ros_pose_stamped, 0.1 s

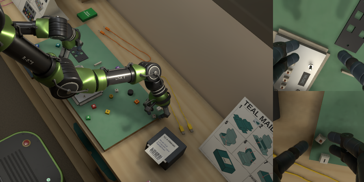R 599 -375 57, 0 0 -100, -32 95 0, 30, tips 0 -24 146, 12 22 147, -12 23 147. L 451 55 86, -2 0 -100, 94 33 -2, 60, tips 0 39 145, 12 -38 146, -12 -38 147. Base. Camera -6 -851 1215, 42 42 -80, 80 -60 10
right_pose: {position: {x: 0.5988, y: -0.3753, z: 0.0566}, orientation: {x: -0.160, y: 0.987, z: 0.000, w: 0.000}}
right_gripper: {position: 0.0303}
right_thumb: {thumb_x: 0.0000, thumb_y: -0.0245, thumb_z: 0.1458}
right_index: {index_x: 0.0115, index_y: 0.0223, index_z: 0.1468}
right_middle: {middle_x: -0.0115, middle_y: 0.0235, middle_z: 0.1467}
left_pose: {position: {x: 0.4505, y: 0.0552, z: 0.0859}, orientation: {x: -0.579, y: -0.816, z: 0.007, w: 0.007}}
left_gripper: {position: 0.0596}
left_thumb: {thumb_x: 0.0000, thumb_y: 0.0390, thumb_z: 0.1455}
left_index: {index_x: 0.0115, index_y: -0.0376, index_z: 0.1465}
left_middle: {middle_x: -0.0115, middle_y: -0.0379, middle_z: 0.1466}
base: {forward: 0.0000, left: 0.0000, turn_left: 0.000}

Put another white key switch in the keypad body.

right_pose: {position: {x: 0.5992, y: -0.3756, z: 0.0563}, orientation: {x: -0.163, y: 0.987, z: 0.000, w: 0.001}}
right_gripper: {position: 0.0331}
right_thumb: {thumb_x: 0.0000, thumb_y: -0.0260, thumb_z: 0.1459}
right_index: {index_x: 0.0115, index_y: 0.0243, index_z: 0.1471}
right_middle: {middle_x: -0.0115, middle_y: 0.0247, middle_z: 0.1466}
left_pose: {position: {x: 0.4971, y: 0.1268, z: 0.0643}, orientation: {x: -0.677, y: -0.736, z: 0.002, w: -0.001}}
left_gripper: {position: 0.0607}
left_thumb: {thumb_x: 0.0000, thumb_y: 0.0395, thumb_z: 0.1455}
left_index: {index_x: 0.0115, index_y: -0.0383, index_z: 0.1465}
left_middle: {middle_x: -0.0115, middle_y: -0.0387, middle_z: 0.1464}
base: {forward: -0.0001, left: 0.0000, turn_left: 0.000}
